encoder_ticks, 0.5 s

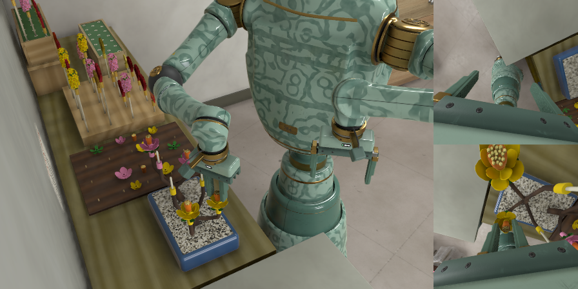R joints 70 11 -72 87 109 -126 107, 460 -13 200, 0 0 -100, 12 -99 -1, 27. L joints 107 60 -108 143 -122 97 -103, 294 222 261, 0 0 -100, 41 -91 0, 110. Torso joints 387. Base. Camera 1011 473 949, -59 -51 -63, -62 79 -6
2846,2170,1234,3039,3292,615,3269,27,3265,2733,821,3679,663,3155,875,110,387,0,0,2048

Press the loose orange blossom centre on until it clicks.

2874,2174,1229,3049,3329,604,3289,27,3265,2733,821,3678,663,3155,875,110,387,0,0,2048
